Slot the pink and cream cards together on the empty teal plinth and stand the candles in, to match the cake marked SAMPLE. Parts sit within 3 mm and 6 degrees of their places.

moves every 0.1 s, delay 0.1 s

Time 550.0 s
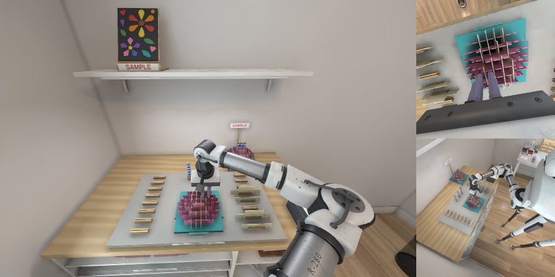C529 R501624351500600500400500498012e574569298

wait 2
R501495500500501500500
R505490499500503500500
R518488497500510500500
R531489495500518500500
R539492493500527500500
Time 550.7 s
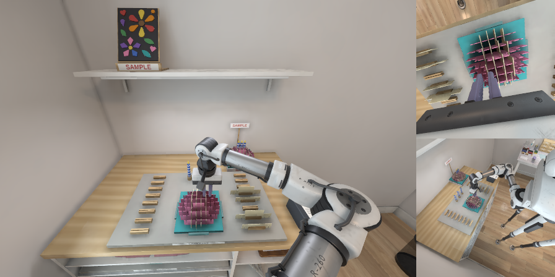C529 R504620350500600500400500504012e575568296

R541495492500532500500
R540497493500535500500
R538498494500535499500
R536500494500535499500
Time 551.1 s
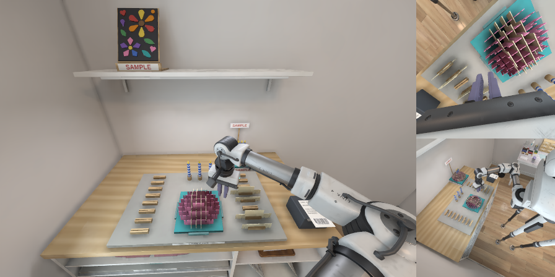C529 R520618347500600501411500546012e582565282

R535501494500535500500
R536501493500536500500
R538503493500536500500
R540507493500535500500
